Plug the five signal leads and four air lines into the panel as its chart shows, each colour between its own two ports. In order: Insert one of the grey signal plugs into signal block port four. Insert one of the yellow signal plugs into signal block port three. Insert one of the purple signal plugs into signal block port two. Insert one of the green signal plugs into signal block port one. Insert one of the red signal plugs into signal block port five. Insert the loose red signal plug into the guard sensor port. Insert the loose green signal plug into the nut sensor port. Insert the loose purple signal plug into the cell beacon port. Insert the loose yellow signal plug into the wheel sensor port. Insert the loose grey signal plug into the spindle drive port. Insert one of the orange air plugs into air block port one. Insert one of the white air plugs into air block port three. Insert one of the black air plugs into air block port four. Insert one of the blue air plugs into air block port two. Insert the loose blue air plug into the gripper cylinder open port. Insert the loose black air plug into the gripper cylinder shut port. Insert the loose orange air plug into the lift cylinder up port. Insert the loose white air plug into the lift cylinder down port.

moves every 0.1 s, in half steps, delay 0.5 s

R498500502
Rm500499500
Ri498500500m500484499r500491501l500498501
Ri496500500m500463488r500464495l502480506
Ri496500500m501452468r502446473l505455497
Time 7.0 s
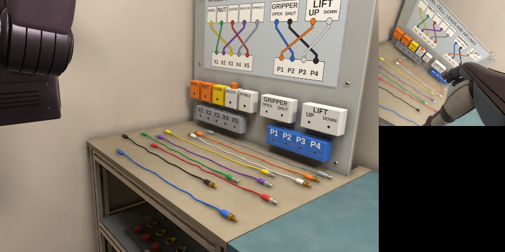C516 R463463468500600500585500553081t513490603i518589604m503590605r489590602l476588586e457429389

Ri497500500m502463463r502455456l506448474
Rm502483472l504466460
Rr501496480l502488467
Rm500499494l500499487
Rm500500496r500500496l500500496
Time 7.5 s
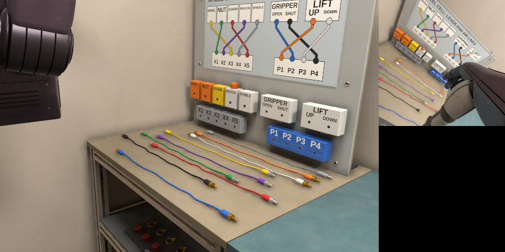C516 R463463468500600500585500553069t513490603i514589604m504554594r489555597l478567591e457429389

R500494500r500501496l500501498
R500482500e500482500
R498466502e500464500
R498460502e500456500
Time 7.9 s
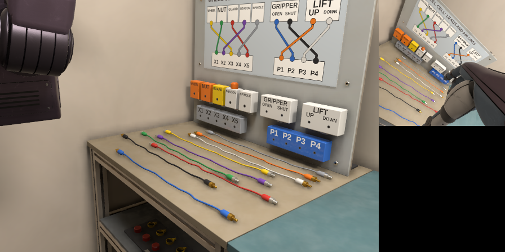C516 R463463468500600500585500553061t513489603i513589604m505537566r492533559l482532552e457429389

R498470502e500464500
R500484502
R500496502
hold
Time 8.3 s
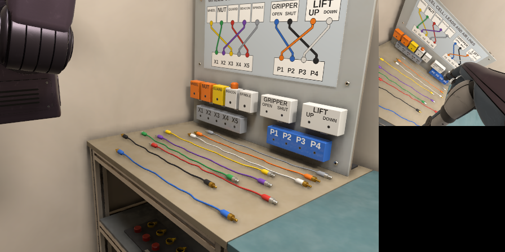C516 R463459468500600500585500553061t513489603i513589604m505537563r492534555l482533550e457425389

hold
hold
hold
R498502502500498500500
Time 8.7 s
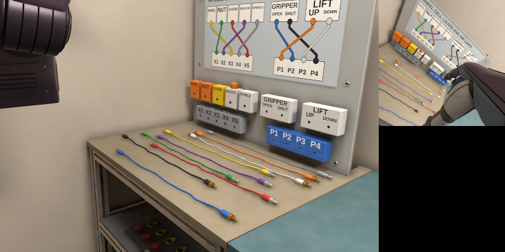C516 R463455468500600500585500553061t513489603i513589604m505537563r492534555l482533550e457421389

R499504506500496502500
R499506508499494506500e523506506
R500510512499490508500e536510510
R500514514500486510500e545514510
R503514516502484514500e553516511
R503514518503482516500e561522512
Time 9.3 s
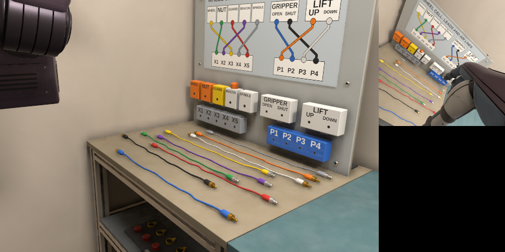C516 R463456468499600500584500554061t513489603i513589604m505537563r492534555l482533550e458421389

R504516520505480517500e568528514
R506516521508480521500e573538513
R510516521510480523500e580546514
R514514520510478525500e584554514
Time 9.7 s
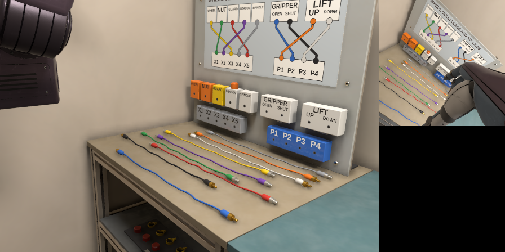C516 R463458471492600500579506562061t513489603i513589604m505537563r492534555l482533550e466424391

R520512519515480528500e585564511
R527512517517482529500e587574509
R535510514522484531500e588586505
R547510512524488532500e586596501
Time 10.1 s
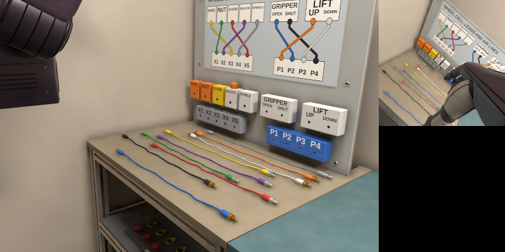C516 R463461475479598503568513572061t513489603i513589604m505537563r492534555l482533550e481431394

R558512508526492532500e578606494
R568516504526498532500e571614489
R579520500528504532500e562620483
R592528494528510532500e553626476
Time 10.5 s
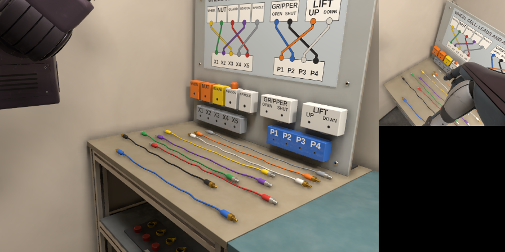C516 R468463478459591510555516582061t513489603i513589604m505537563r492534555l482533550e498445396

R603536486528514530500e541628468
R612548478527520528500e531634456
R618560467525526526500e520630450
R622570456521530525500e505628446
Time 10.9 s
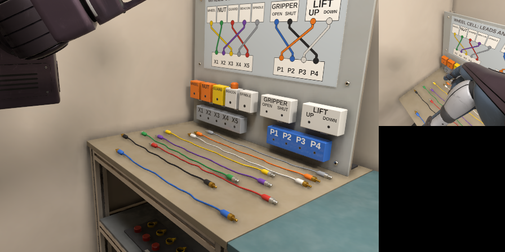C516 R482466480440576524550512586061t513489603i513589604m505537563r492534555l482533550e513467394

R622580446516534522500e493620438
R619588436511538516500e482610432
R612596423506540513500e473600428
R604600412504542509500e466588425
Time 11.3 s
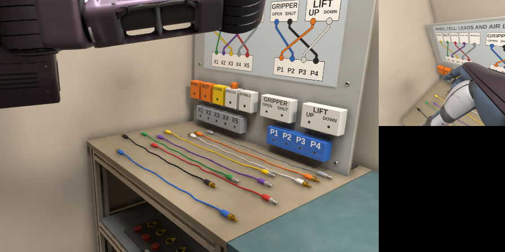C516 R504474476431557546559506581061t513489603i513589604m505537563r492534555l482533550e519493386

R595604404499542506500e460576422
R585602397495542505500e454564423
R572596394490540502500e452552425
R562590391488536500500e453540429
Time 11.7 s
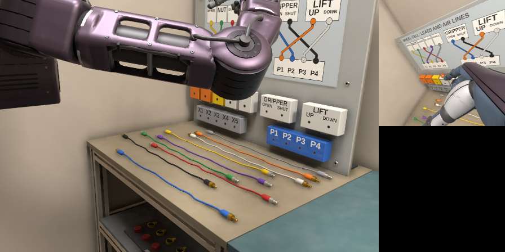C516 R530491464439543567576508564061t513489603i513589604m505537563r492534555l482533550e516516373

R552582391484534499500e451530431
R542574393483532497500e454520437
R533564399481528495500e455512441
R526554404481524493500e460506446
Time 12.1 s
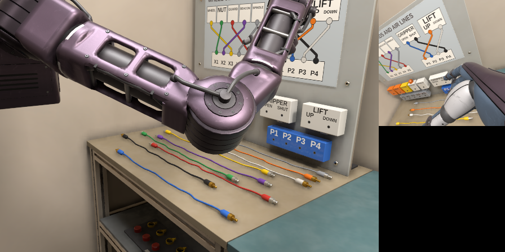C516 R549511443459543581591513539061t513489603i513589604m505537563r492534555l482533550e507530358

R519544413481522493500e463500452
R514538420481520495500e468496457
R510528431483516495500e473494464
R508522442483512495500
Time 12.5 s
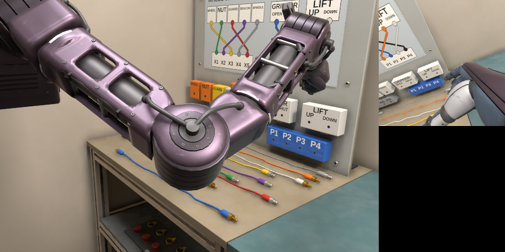C516 R559527421479552583598514516061t513489603i513589604m505537563r492534555l482533550e498534345

R506516452485510497500
R503512461489508496500
R503508471491506497500
R501504484493504497500
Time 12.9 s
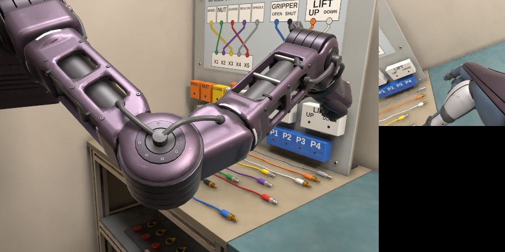C516 R563535404492563577599511501061t513489603i513589604m505537563r492534555l482533550e491534336

R501502492
hold
hold
hold
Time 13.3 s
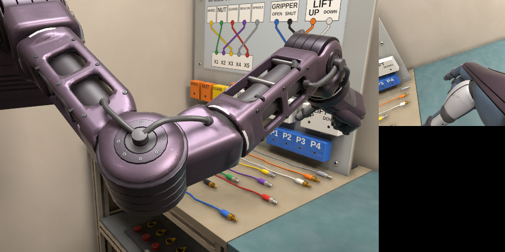C516 R564538395498569573600508495061t513489603i513589604m505537563r492534555l482533550e488533332

hold
hold
R497498505
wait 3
B500501502
B502502508
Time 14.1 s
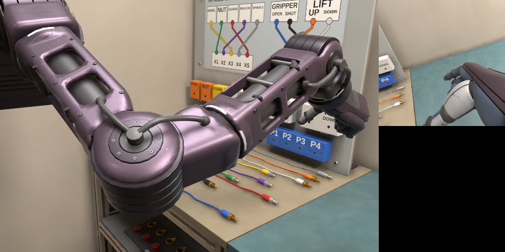C516 R565539394499570571600507494061t513489603i513589604m505537563r492534555l482533550e488532331

B505505518
B507508529
B509511539
B511513547
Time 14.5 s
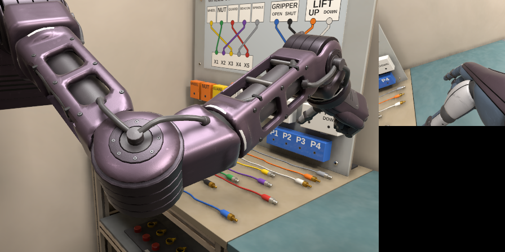C516 R565539395499570571600507494061t513489603i513589604m505537563r492534555l482533550e488532332

B513515555
B515517562
B516520568
B517521572
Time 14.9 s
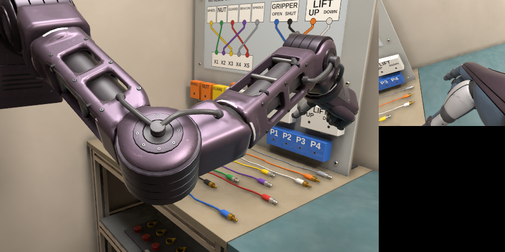C516 R566539412493570571600507502061t513489603i513589604m505537563r492534555l482533550e495532343

B517522576
B518522579
B518522579
B518522579
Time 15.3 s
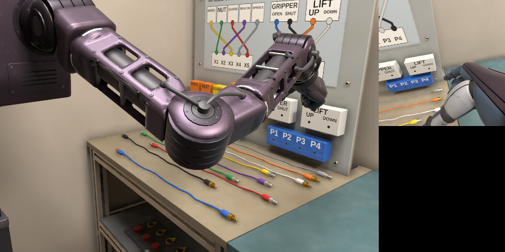C516 R563539451480570569598507521061t513489603i513589604m505537563r492534555l482533550e506532370

B518522576
B517521572
B515519567
B514518562
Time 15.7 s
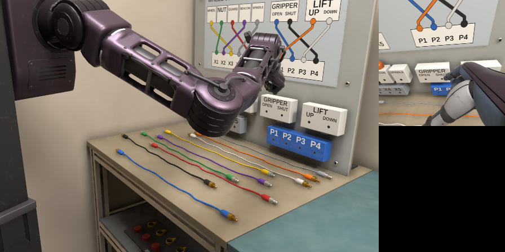C516 R549539500465570562590507543061t513489603i513589604m505537563r492534555l482533550e513532408

B513516555
B511513547
B509510539
B507507528
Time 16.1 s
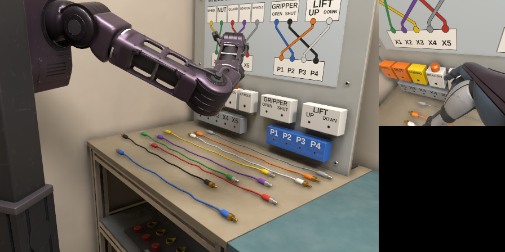C516 R525539542452570552578507562061t513489603i513589604m505537563r492534555l482533550e511532443

B505505519
hold
hold
hold
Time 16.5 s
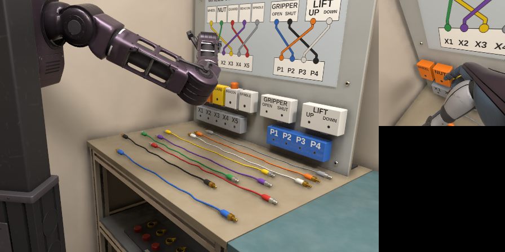C516 R505539566444570545568507573061t513489603i513589604m505537563r492534555l482533550e505532466

hold
hold
hold
R508516499500512498500t500509501i500492501
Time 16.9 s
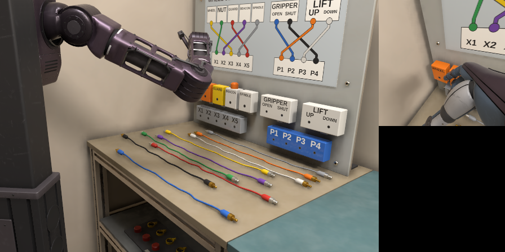C516 R500539571443570543565507575061t513489603i513589604m505537563r492534555l482533550e503532471

R521538494498524498500t500512501i500489501
R534566488495538497500t500514501i500486501
R543586480495546495500t500512500i500487500
R548598473497552494500t500512500i500487500
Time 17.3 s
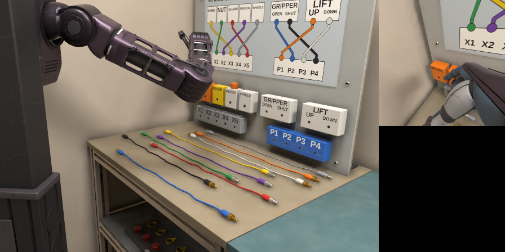C516 R500539571443570543566507575061t513489603i513589604m505537563r492534555l482533550e503532471

R547598467499552494500t500513500i500488500
R546596461499552494500t500508500
R546596459499554492500t500510499i500490499m500500499r500500499l500500499
R545596457499554492500t500501500i500496500r500499500l500499500
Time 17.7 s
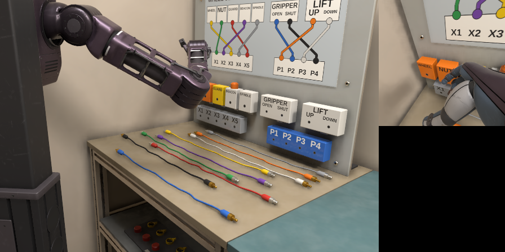C516 R507551569455572553581507558039t513504605i513574605m505537563r492534555l482533550e500539467

R542596460499552492500t500502500r500500501
R532584472499542494500t501509498i501491498r500500499
R520568484499530494500t502525493i503476492m500500498r500500498l501500498e456532514
R507540495499516496500t500505499i500496499m500500501r500500499l501500500
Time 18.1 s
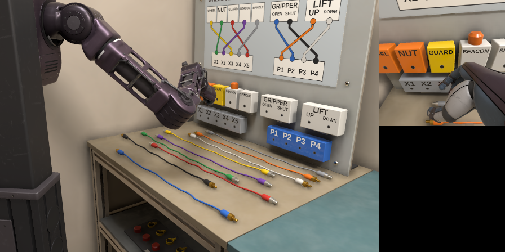C516 R518570562479574564596504526021t513516604i513561605m505537563r492534555l482533550e489552463

Rt499493502i498510502r500500501
Ri498516504
hold
hold
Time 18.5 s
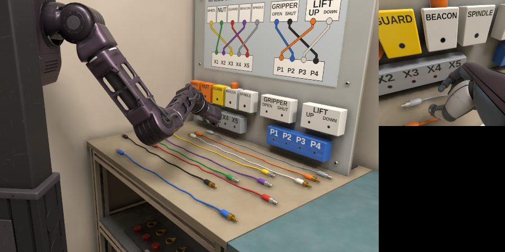C516 R525586556501574567600501498004t514526603i514550603m505537561r492534555l482532550e477562464

R501502518500504500500
R502506536500508500500
R502508546500508500500
R502508546500508500500
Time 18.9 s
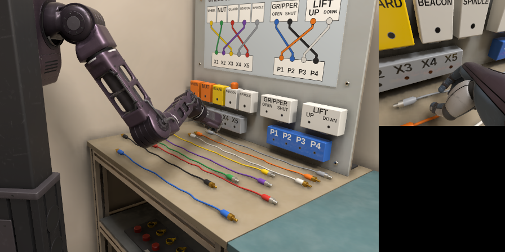C516 R526589556503574567600500495015t513520604i513559605m505537563r492534555l483532550e476563464

R502508546502510500500
R501510542502510500500
R499516529500506500500
R498524513
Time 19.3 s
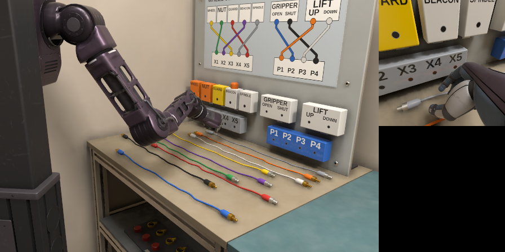C516 R527590561506574566600500491016t512519605i513559605m505537563r492534555l483532550e474563471

R498530502
R498530498
R489522494
R483514487
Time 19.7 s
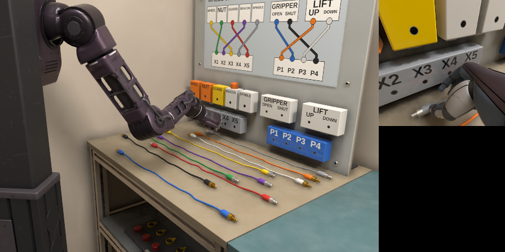C516 R527592570510574566599500486016t512519605i513559605m505537563r492534555l483532550e471563482

R480506481500496500500
R482502479500488500500e511500461
R487500482500470500500e538488449
R493500485500456500500t498499500e561472440
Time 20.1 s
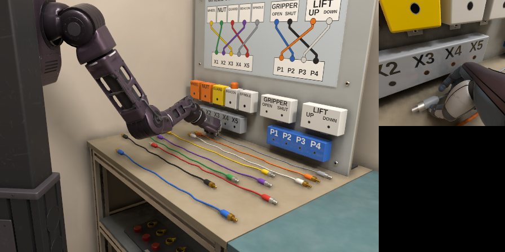C516 R527598570510574566599500486016t512519605i513559605m505537563r492534555l483532550e470564483

R498500486500448500500
R500500486500444500500
R500500486500442500500i499500501
R500500486500446500500t497498500
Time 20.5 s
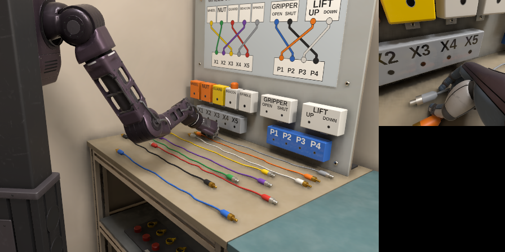C516 R523599566503574567600500495016t514520605i513559605m505537563r492534555l483532550e472564475

R500500488498460500500
R500502490498474500500
R497502494498480502500
R497502496498482500500i500499499
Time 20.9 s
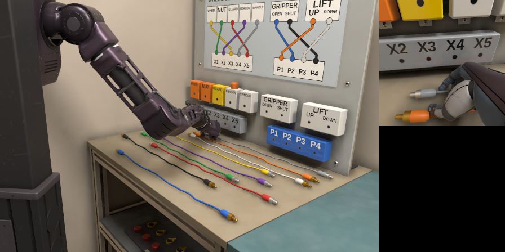C516 R522599564479574564595500531016t514520605i513560605m505537563r492534555l483532550e487554466

R489504504500480502500i500498499
R494502499500480500500
R499502494500486498500
R505500491498488498500
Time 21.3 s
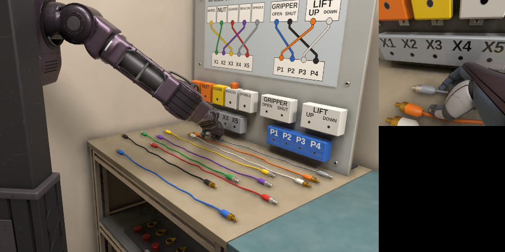C516 R522598562465574558586500551018t513519605i512561606m505537563r492534555l483532550e499541466

R506498489498490500500t497499500e515446540
R510496486498488498500t496499500
R506496489500488498500
R499496494500488500500
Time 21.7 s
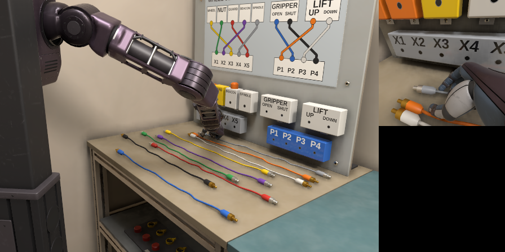C516 R521599562458573554579500562016t514519604i513559605m505537563r492534555l483532550e505528472

R497496496500488500500i500501500
R503488493500490500500
R512472490500494500500t501500500
R522458484
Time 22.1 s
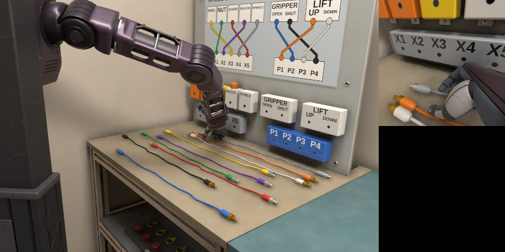C516 R523598560455574550574500568017t512519605i513559605m505537563r492534555l483532550e507521478

R525452483t502501500
R520462486
R509480492
Rt501500500
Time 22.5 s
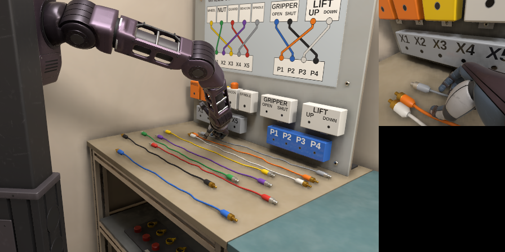C516 R524596559451574547569500572017t510518604i513560605m505537563r492534555l483532550e508518479

hold
hold
hold
hold
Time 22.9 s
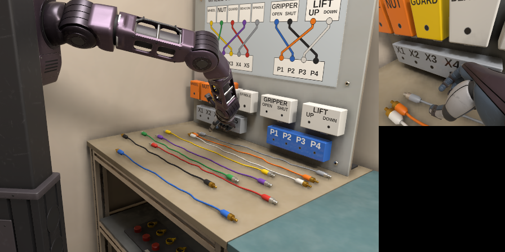C516 R528589556451574547569500572017t512519605i513560605m505537563r492534555l483532550e510512476

hold
hold
hold
hold
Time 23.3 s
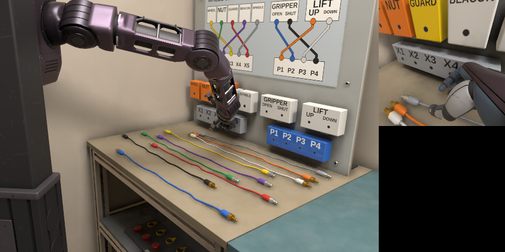C516 R528589556451574547569500572017t513519605i513560605m505537563r492534555l483532550e510512476

hold
R489504508t500501500
R480510516t501507499i501494499m500500499r500500499l500501499
R475514521t500503500i500497500m500500499r499500500l500501500
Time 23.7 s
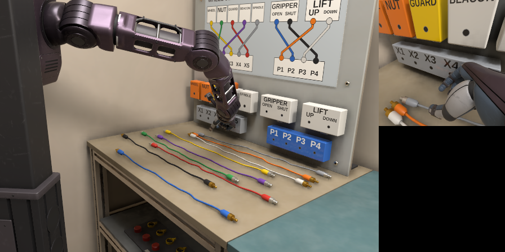C516 R528589556451574547569500572017t513519605i513560605m505537563r492534555l483532550e510512476

R475514521t500507499i500494499r500500499
R475514521498502500500t499499500i499500500m500500501r500500501
R475514521t500506499i500495499m499500500r501500500l500500499
R477514518t500497501i500502501m500500501r500500501l500499500
